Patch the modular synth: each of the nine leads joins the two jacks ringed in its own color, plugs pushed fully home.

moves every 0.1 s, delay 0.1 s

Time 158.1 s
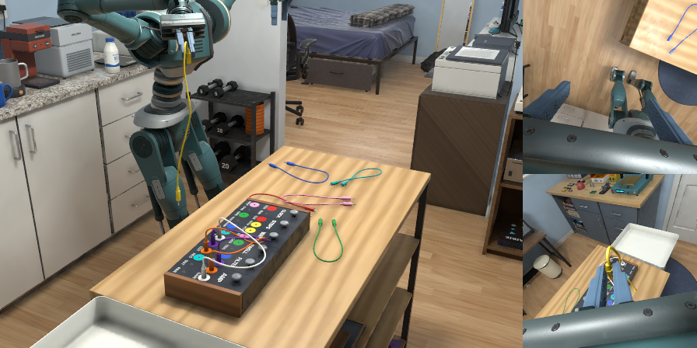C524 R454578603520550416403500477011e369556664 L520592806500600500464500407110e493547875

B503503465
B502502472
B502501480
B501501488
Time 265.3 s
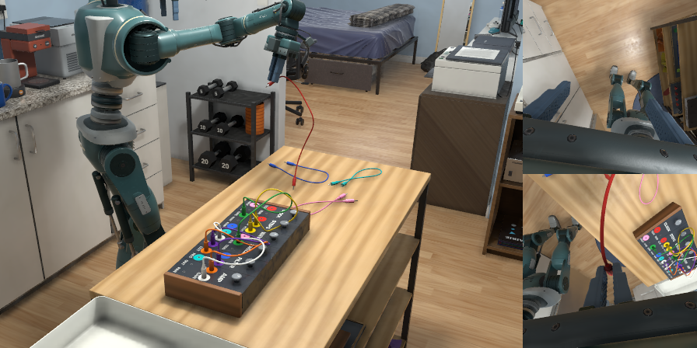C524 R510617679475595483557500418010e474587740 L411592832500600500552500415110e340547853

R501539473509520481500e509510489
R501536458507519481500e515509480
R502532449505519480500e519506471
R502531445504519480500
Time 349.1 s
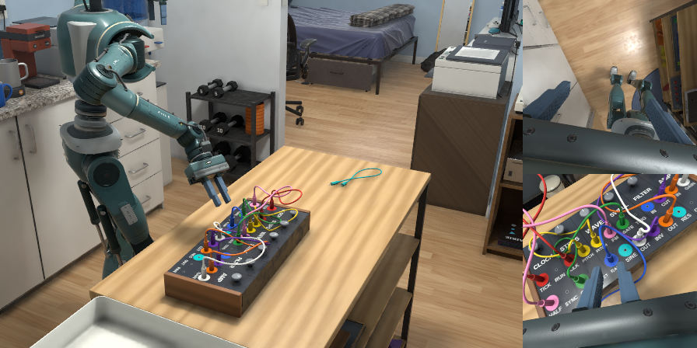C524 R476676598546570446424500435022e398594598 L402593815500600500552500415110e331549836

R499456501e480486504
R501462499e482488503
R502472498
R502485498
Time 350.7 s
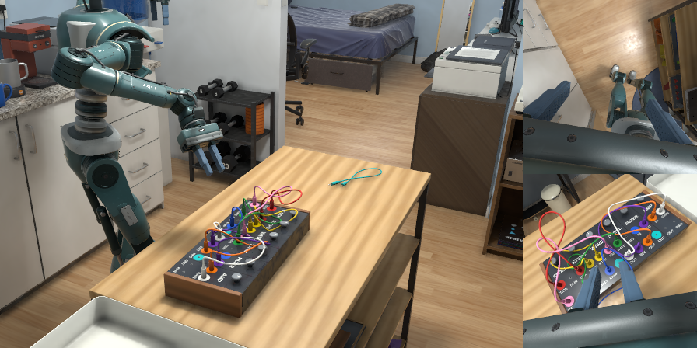C524 R471654595543571444421499439028e384586599 L406593813500600500549500413110e335549837

B501499438
B501499430
B500499425
B500499423
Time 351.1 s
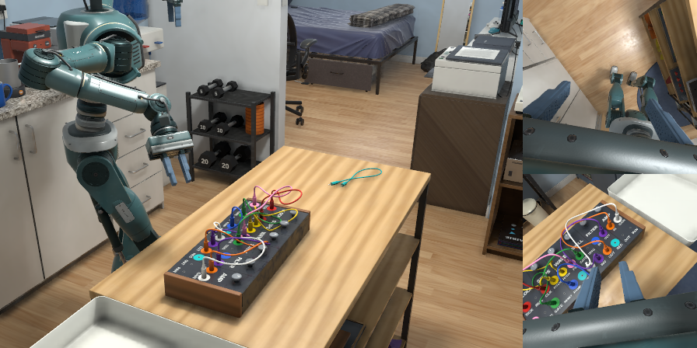C524 R448655578532571437412499453028e363586597 L422593804500600500533500406110e357549840

B500499426
B501499428
B500500436
B500500445
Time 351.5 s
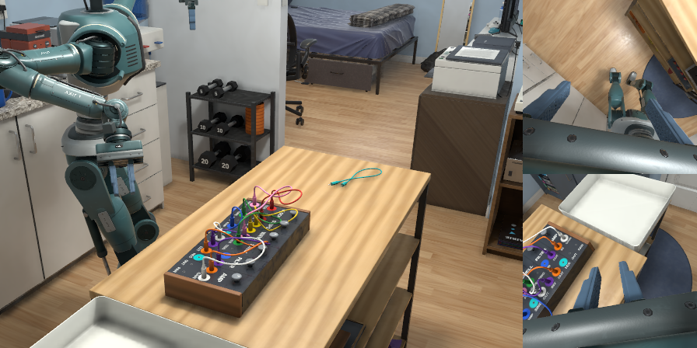C524 R415655562518571432403499474028e337586600 L440593789500600500511500401110e384549838

B500499457
B501499469
B500500484
hold
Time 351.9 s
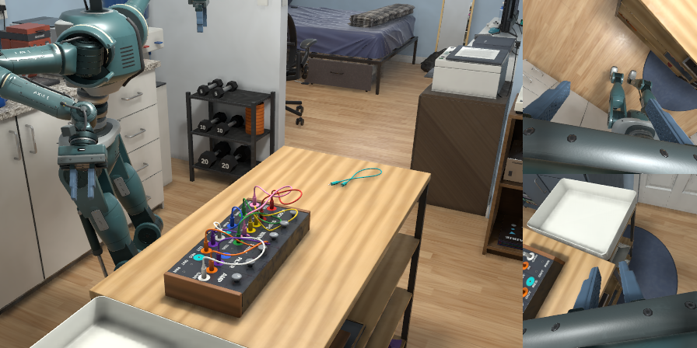C524 R394655556509571430401499487028e321586604 L449593778500600500498500400110e401549834

hold
hold
hold
hold
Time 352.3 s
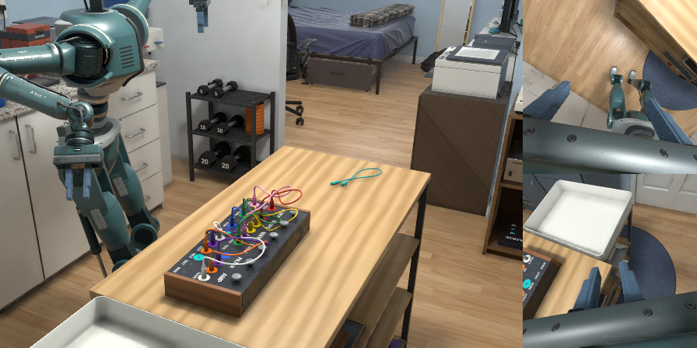C524 R392655556508571430401499488028e320586605 L449593777500600500497500400110e401549834

hold
R512504513506500501500
R525508527513500502500
R535511538518500502500
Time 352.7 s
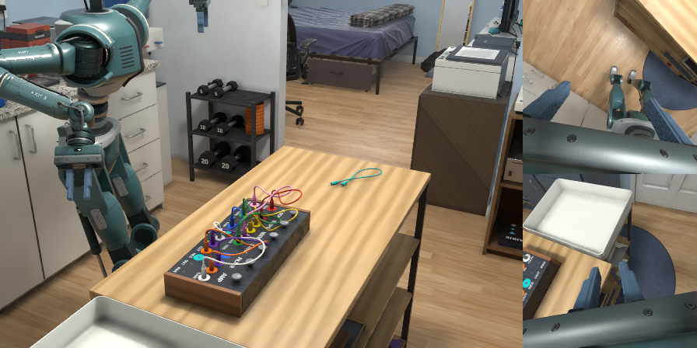C524 R394655558507573432401499488028e321586603 L449593777500600500497500400110e401549834

R539512544521501502500
R542513548523501503500e542513471
R544513549524500503500e547515474
R545513549524500502500
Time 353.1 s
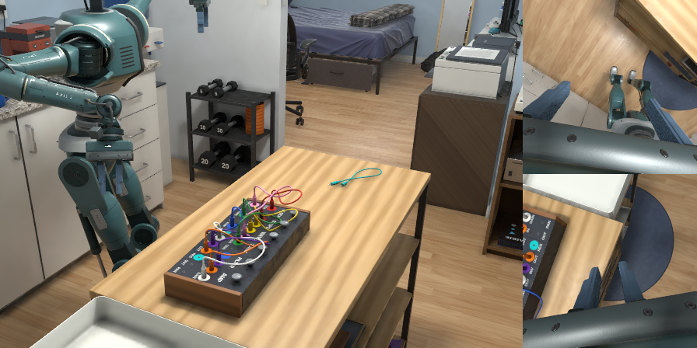C524 R410660576504590456401499489028e336590592 L449593777500600500497500400110e401548834

R544512550524500502500
R544511550524500502500
R544511550524501503500
R544510550524501503500
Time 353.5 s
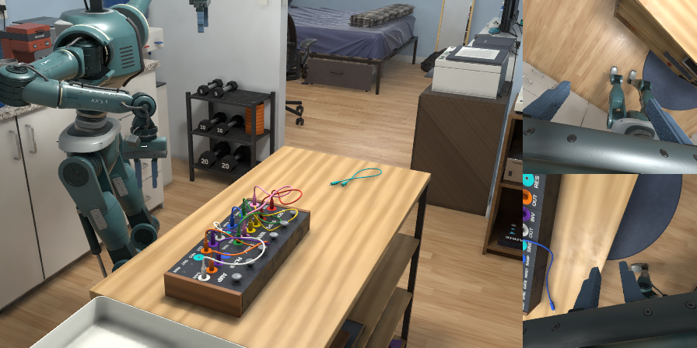C524 R429666597501599489401500489028e358593584 L449593777500600500497500400110e401549834

R544509550524500502500
R543509550524500501500
R544509550524501502500
R544508549524501502500e552506509
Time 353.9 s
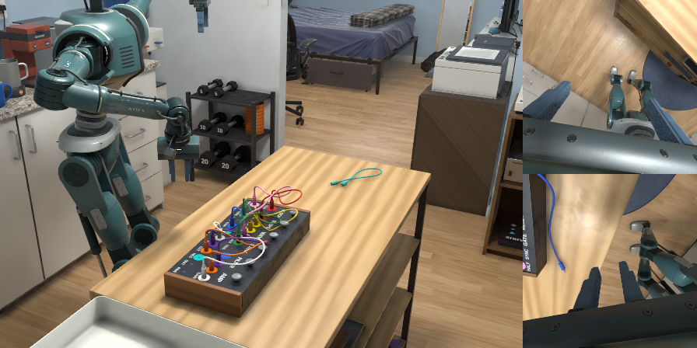C524 R448670619497597524401499489028e382595582 L449593777500600500497500400110e401549834

R544508549524500502500e550509513
R543507547523500501500e549513517
R539506543521501501500
R532504534517501501500
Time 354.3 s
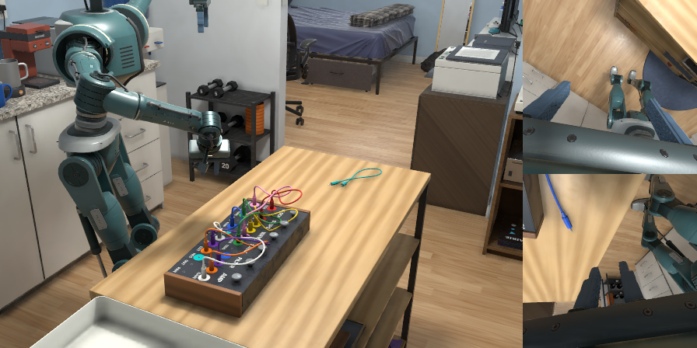C524 R466673639494583555401499490028e404599588 L449593777500600500497500400110e401549834

R523503525513501500500
R511502513507500500500
hold
hold
